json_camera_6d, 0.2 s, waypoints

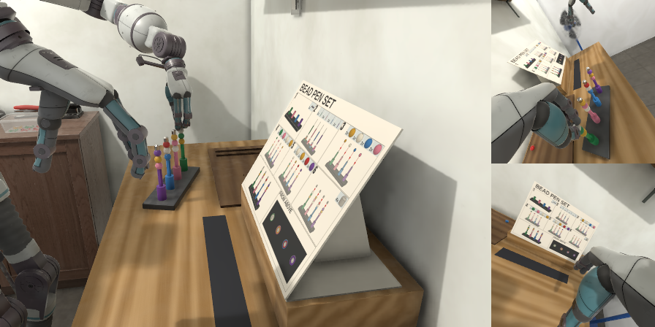R -225 -2 535, 0 93 36, 100 0 -1, 119, tips 21 -14 152, 30 130 154, 6 130 155. L -206 -128 1163, 1 93 37, -48 -32 82, 1, tips 23 -46 152, 34 -69 155, 9 -66 153. Base. Camera 482, -1 -93 -37
{"right": {"position": [-0.225, -0.002, 0.535], "rotation": [0.013, -0.364, 0.931, 1.000, 0.001, -0.013], "gripper": 0.119, "thumb": [0.021, -0.014, 0.152], "index": [0.030, 0.130, 0.154], "middle": [0.006, 0.130, 0.155]}, "left": {"position": [-0.206, -0.128, 1.163], "rotation": [-0.877, 0.189, -0.442, -0.480, -0.323, 0.816], "gripper": 0.001, "thumb": [0.023, -0.046, 0.152], "index": [0.034, -0.069, 0.155], "middle": [0.009, -0.066, 0.153]}, "base": [0.000, 0.000, 0.000]}

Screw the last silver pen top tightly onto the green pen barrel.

{"right": {"position": [-0.225, -0.002, 0.535], "rotation": [0.013, -0.364, 0.931, 1.000, 0.001, -0.013], "gripper": 0.119, "thumb": [0.021, -0.014, 0.152], "index": [0.030, 0.130, 0.154], "middle": [0.006, 0.130, 0.155]}, "left": {"position": [-0.205, -0.129, 1.162], "rotation": [-0.974, 0.089, -0.210, -0.228, -0.361, 0.904], "gripper": 0.000, "thumb": [0.022, -0.055, 0.149], "index": [0.033, -0.063, 0.152], "middle": [0.009, -0.063, 0.152]}, "base": [0.000, 0.000, 0.000]}
